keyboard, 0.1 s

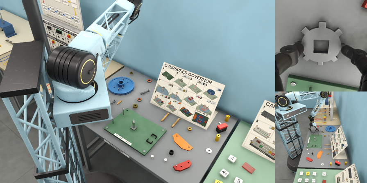R -262 1121 1066, 0 100 1, 41 -1 91, 70, tips 0 -45 176, 30 106 172, 0 49 178, -30 106 172. Base. Camera 1151, 0 66 75, 100 0 0

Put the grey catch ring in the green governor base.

> d2 r8 x15
